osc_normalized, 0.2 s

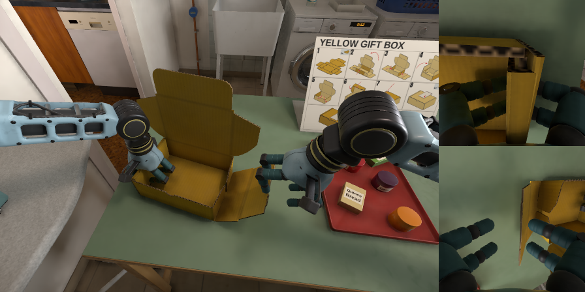R 360 -111 113, 10 32 -94, 28 90 34, 41, tips 19 -29 114, 19 28 114, -19 28 114, -19 -28 114. L 458 206 -5, 0 0 -100, 27 96 0, 4, tips 19 11 106, 19 -9 106, -19 -10 106, -19 10 106. Base. Head 2 47. Camera 132 3 493, 68 3 -73, 4 -100 0

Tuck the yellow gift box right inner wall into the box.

[-0.007, -0.034, -0.158, 0.175, -0.051, -0.001, 0.28, 0.000, 0.005, -0.004, 0.000, 0.003, -0.003, 0.000, 0.003, -0.003, 0.000, -0.002, -0.004, -0.001, -0.002, 0.001, 0.000, 0.000, 0.000, 1.00, 0.000, 0.000, 0.000, 0.000, 0.000, 0.000, 0.000, 0.000, 0.000, 0.000, 0.000, 0.000, 0.000, 0.000, 0.000, 0.000, 0.000]
